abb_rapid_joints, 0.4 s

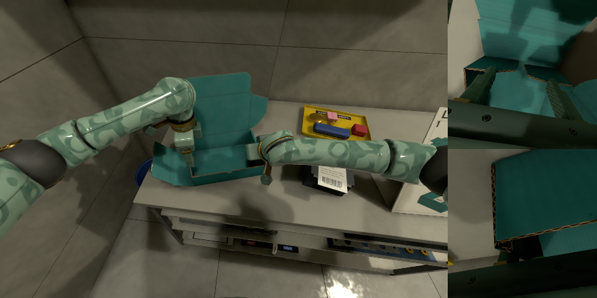R joints 83 37 -93 107 52 -78 99, 598 -127 36, 62 9 -78, -14 99 1, 10. L joints 83 22 -72 87 111 -121 19, 558 95 81, 0 0 -100, 99 11 0, 76. Torso joints 195. Base. Head -2 50. Camera 208 -2 513, 64 -2 -76, -3 -100 0
T_ROB_R: MoveAbsJ [82.9,37.1,-93.0,107.3,51.9,-78.1,98.5], vmax, fine, tool0;
T_ROB_R: g_MoveTo 9.6;
T_ROB_L: MoveAbsJ [83.3,21.8,-71.9,87.5,110.8,-121.4,18.9], vmax, fine, tool0;
T_ROB_L: g_MoveTo 76.5;
Set_torso [194.9];
Set_base [0.0,0.0,0.0];
Set_head [-1.8,50.0];

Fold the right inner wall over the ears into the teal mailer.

T_ROB_R: MoveAbsJ [80.9,36.5,-93.3,105.0,49.3,-76.1,98.2], vmax, fine, tool0;
T_ROB_R: g_MoveTo 8.2;
T_ROB_L: MoveAbsJ [84.6,24.3,-71.7,91.2,113.9,-120.9,23.3], vmax, fine, tool0;
T_ROB_L: g_MoveTo 49.6;
Set_torso [194.0];
